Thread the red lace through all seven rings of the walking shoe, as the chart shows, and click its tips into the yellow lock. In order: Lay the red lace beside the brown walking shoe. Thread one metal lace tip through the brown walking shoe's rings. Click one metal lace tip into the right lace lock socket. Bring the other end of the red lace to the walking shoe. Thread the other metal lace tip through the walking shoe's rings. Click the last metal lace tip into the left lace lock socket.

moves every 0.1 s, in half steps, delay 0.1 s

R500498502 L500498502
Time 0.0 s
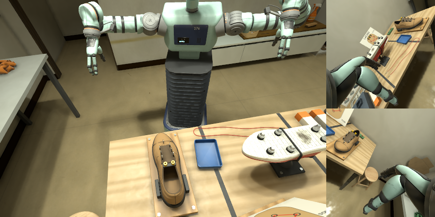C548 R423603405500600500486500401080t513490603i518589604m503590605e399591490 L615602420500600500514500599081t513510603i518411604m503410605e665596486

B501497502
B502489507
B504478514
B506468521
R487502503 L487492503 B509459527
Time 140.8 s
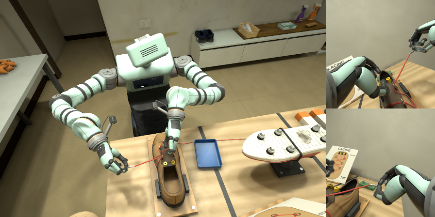C548 R460632302568570477513457410000t515532590i516544591m506537557e374632381 L494635319469581451479545587010t514477590i515444591m506464562e553645404

R422458457493508542500 L507486489499508496500
R429462461493508533500 L506486491499508496500
R446472470i501497498m500500499 L506488491499506496500
R466482481t501504499 L507488489500506494500
R485490494 L507486489500508494500
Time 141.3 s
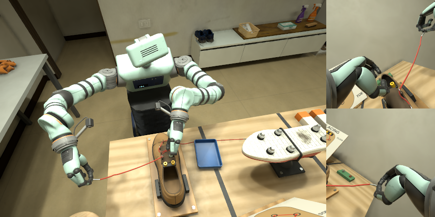C548 R439623290543585470520458411000t515532590i516543592m506537556e379627381 L495632315469583453487545588010t514477590i515444591m506464562e552643403

R519502507501500490500t500503499 L506486491499508496500
R560516517504498468500i500497498m500500501e500516494 L506486491499506496500
R583526521508496453500 L507486489501506496500
R591526525510496447500t501503498 L507488489501506496500
R592528526510496447500 L507488489499506496500
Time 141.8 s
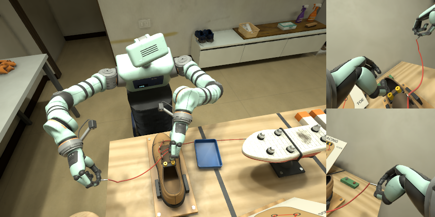C548 R446625290556578472514457411000t515532591i516544592m506537556e378629380 L497630312470584455495545589010t514477590i515444591m506464562e549640402

R593530524510496447500 L506486491499508496500
R592526528509494451500 L503490495
R592520536507494456500 L502494499
R592514544506496460500 L501494502498500500500
R590508552507496467500m500500499
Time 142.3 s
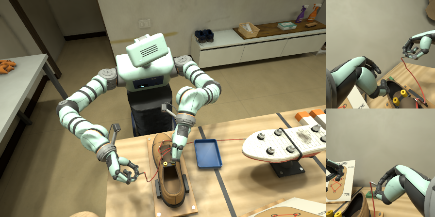C548 R475632298589541481497463407000t515532591i516543592m506537557e382640376 L498628308470585457501545589010t514477590i515444591m506464562e547639402

R573498544504498476500
R551490526502500486500
R530490514
R511494507
Rm500500501
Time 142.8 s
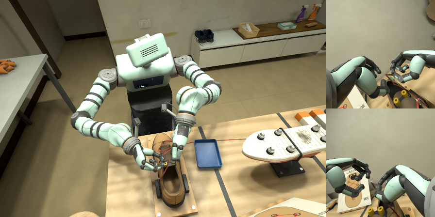C548 R492632306596525484493468406000t515532591i516543591m506537556e393653372 L498628308470585457501546589010t514477590i515444591m506464562e547638402

hold
hold
L494500499508506484500t500498500i500503500
L487504495514514469500t500495500i500505500
L483506494516516463500
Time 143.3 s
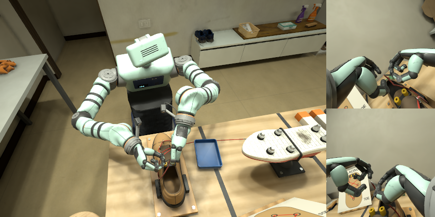C548 R493631306596524484492467406000t515532591i516543592m506537557e393654372 L498628308476589461508541591009t514476590i515445591m506464562e545637401

L485504494515514465500i501505500
L490500499509508480500i501505500
L497498503502502492500i500505500
Lt500499500i500505500
Lt500497500i500505500
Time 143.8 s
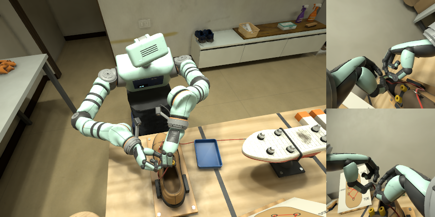C548 R492632306596524484492467406000t515532591i516544592m506537557e393654372 L495630306492595471524530592001t514472590i515453592m506464562e532629400

Lt501496500
Lt500496500
Lt500499500i500502499
Lt501497498i501504497m500500498
Lm500500497
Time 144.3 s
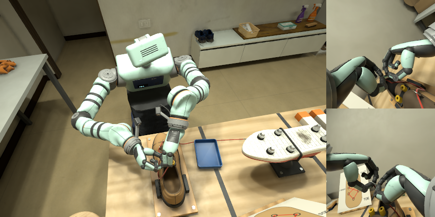C548 R492632306596524484492467406000t515532591i516544592m506537557e393653372 L495630306492595471523530592000t514470591i516456592m506464562e532629400

Li501504498
L500498506m500500497
Lm500500497
hold
hold
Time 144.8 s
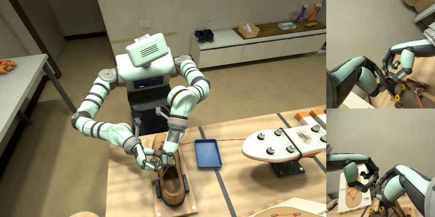C548 R492632306596524484492467406000t515532591i516544592m506537557e393654372 L495630307492595471523530592000t515469590i516456592m506464558e532630400

Lm500499498
hold
L500498506
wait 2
Rt500503499i501498499
Rt500501500i500499500
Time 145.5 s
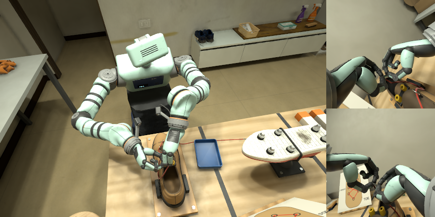C548 R492632306596524484492467406000t515531591i516544592m506537557e393654372 L495630307492595471523530592000t515469590i516456592m506463555e533630400

Rt500499500i500501500
Rt500498500
Rt500498500i499503500
Rt500497500i499503500
Rt500494501i499508500m500500501
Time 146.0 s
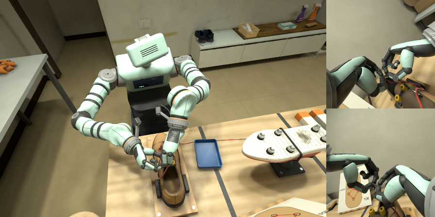C548 R492631306596524484492467406000t515530591i516545592m506537557e393653372 L495630307492595471523530592000t515469590i516457592m506463555e533630400

Rt500495500m500500502 Lt500498499
Rt500497499m500501503 Lm500500501
Rt500500499m499500504
hold
Rt500501500m500500503
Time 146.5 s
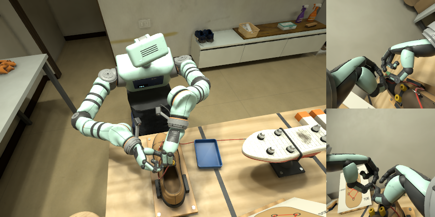C548 R492631306596524484492467406007t515525591i515553592m506537560e393653372 L495630307492595471523530592000t515470590i516457592m506463556e533630400

R497496503
R480494505502496500500m500500501
R463492507505490505500
R453494506510484511500 L500496506
R448496501514482512500
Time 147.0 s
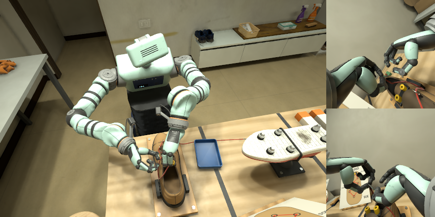C548 R487631307596527490498470405006t515526591i515553592m505537562e388650373 L495630307492595471523530592000t515470590i516457592m506463556e533630400

R445494496514482512500
R451498500514480510500 L501498504497502495500
R462512503515480506500e500548494 L496500507493510478500
R471524501514486503500e504550493 L493502511489518462500
R484532500513492499500e503538495 L491502512486520457500
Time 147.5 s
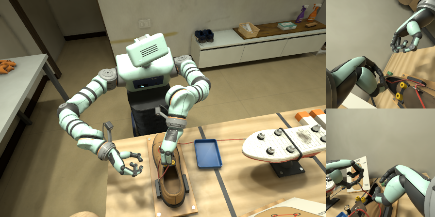C548 R474634306593535510517484403006t515526591i515553592m505537562e380643376 L495630307502594467532530590000t515470590i516457592m506463556e533630400

R492534500511496497500 L492502515485520455500
R494536499511500497500 L494504515485520455500
R494530499509500496500 L495504513486520457500
R498514501 L495504513486520457500
R501502502 L495506511488518460500e508504502
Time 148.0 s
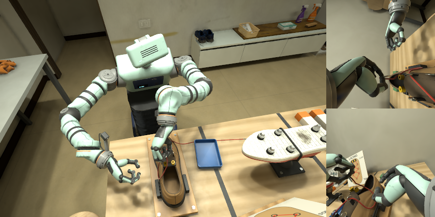C548 R471643306594531516519493402006t515526591i515553592m505537562e379650376 L494631309530583452558524578000t515470590i516457592m506463556e535632400

L496508509491512471500
L498510508494508482500
L501514504
L501514502
hold
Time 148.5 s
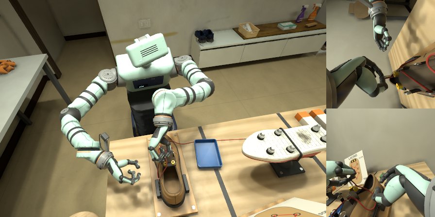C548 R471644305594531516519493402006t515526591i515553592m505537562e379651376 L493635310543569442570514570000t515470590i516457592m506463556e538633400

hold
L501496504
hold
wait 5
R503496505
L503496503
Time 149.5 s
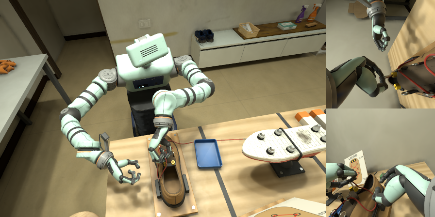C548 R471644305594531516519493402006t515526591i515553592m505537562e379651376 L493636310543570443570514570000t515470590i516457592m506463556e538634400

hold
hold
L500498502500500498500
L500498502503500495500
L500498502503500495500
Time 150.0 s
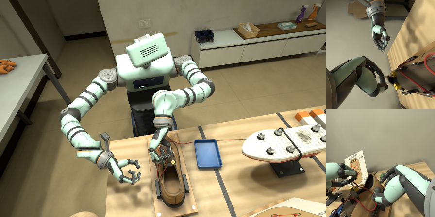C548 R471644306594531516519493402006t515526591i515553592m505537562e379651376 L493636310544570443570513570000t515470590i516457592m506463556e538634400

L500498502
L500498502500500498500
L501502502
L501506504
L501506504
